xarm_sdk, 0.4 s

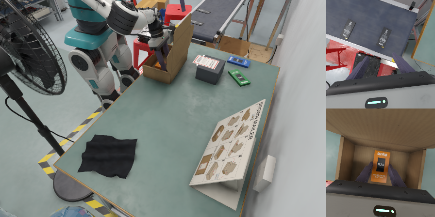R 397 -31 741, 31 -4 -95, -12 -99 0, 57. L 344 468 847, 25 8 -97, 31 -95 0, 90. Base. Camera 664 -867 1390, -21 62 -75, 95 33 0
right.set_servo_cartesian([396.8, -31.1, 740.5, -179.9, -17.9, -6.9])
right.set_gripper_position(379)
left.set_servo_cartesian([343.8, 468.0, 847.5, 179.9, -15.2, 18.0])
left.set_gripper_position(598)
base.move(0.0, 0.0, 0.0)

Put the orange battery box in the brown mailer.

right.set_servo_cartesian([396.8, -31.6, 740.8, -179.9, -17.9, -6.9])
right.set_gripper_position(505)
left.set_servo_cartesian([343.6, 468.0, 847.3, 179.8, -15.2, 18.0])
base.move(0.0, 0.1, 0.0)
